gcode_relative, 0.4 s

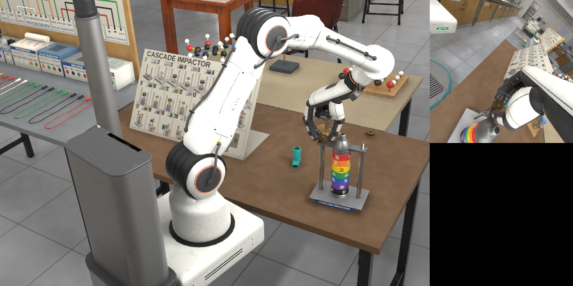R 581 -10 233, 1 0 -100, -22 98 0, 24, tips 22 44 177, 34 89 178, 9 89 178, -14 57 94, -30 55 84. Base. Camera -611 -814 1083, 58 63 -52, 71 -70 -7

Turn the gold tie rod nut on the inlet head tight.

G91 G1 X-1.2 Y0.1 Z0.6 A0.0 B-0.4 C-24.4 S6.2
M100 (thumb) 0.0 8.2 -2.8
M100 (index) -0.9 -2.6 -1.6
M100 (middle) -0.8 -3.3 -1.5
M100 (ring) -0.4 0.3 -5.7
M100 (little) 1.1 1.0 -5.0
